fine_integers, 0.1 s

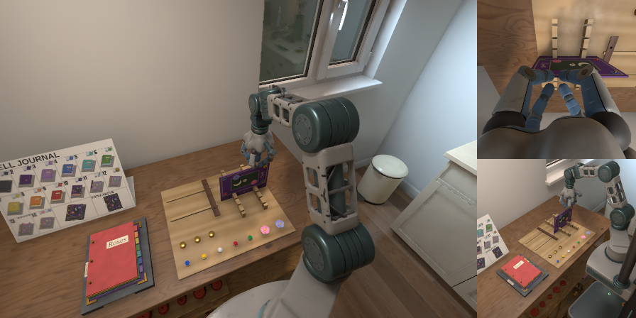R 580 -137 194, 4 1 -100, 66 75 3, 19, tips 0 -19 158, 19 0 157, 0 19 157, -19 0 158. Base. Camera 18 135 794, 69 -24 -69, -33 -94 0
57960,-13673,19389,11019,29069,322,1876,0,-1870,15767,1922,0,15730,0,1905,15736,-1888,0,15754,0,0,0

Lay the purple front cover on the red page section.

57899,-13558,18481,11016,29069,187,1847,0,-1866,15769,1916,0,15734,0,1865,15752,-1899,0,15762,1,0,3
